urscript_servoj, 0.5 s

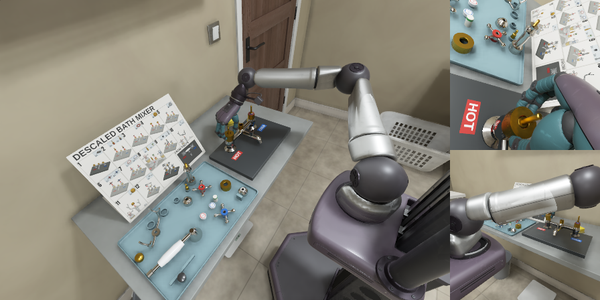R joints 57 73 86 83 -43 65 -56, 581 -21 926, 0 0 -100, 29 96 0, 33, tips 15 23 124, 25 71 125, 6 71 125, -10 40 62, -21 39 56. Torso joints 631. Base. Camera 121 470 1504, 50 -50 -71, -76 -65 -9
servoj([0.9925, 1.2767, 1.4960, 1.4461, -0.7537, 1.1280, -0.9728])
rq_move(166)
set_thumb([0.015, 0.023, 0.124])
set_index([0.025, 0.071, 0.125])
set_middle([0.006, 0.071, 0.125])
set_ring([-0.010, 0.040, 0.062])
set_little([-0.021, 0.039, 0.056])
set_torso([0.631])
set_base([0.000, 0.000, 0.0000])

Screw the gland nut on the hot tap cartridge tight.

servoj([0.9173, 0.7029, 1.0349, 1.8289, -0.9249, 0.4028, 0.3061])
rq_move(205)
set_thumb([0.018, 0.049, 0.116])
set_index([0.022, 0.056, 0.122])
set_middle([0.006, 0.058, 0.120])
set_ring([-0.010, 0.041, 0.057])
set_little([-0.021, 0.041, 0.052])
set_base([0.000, 0.000, 0.0002])
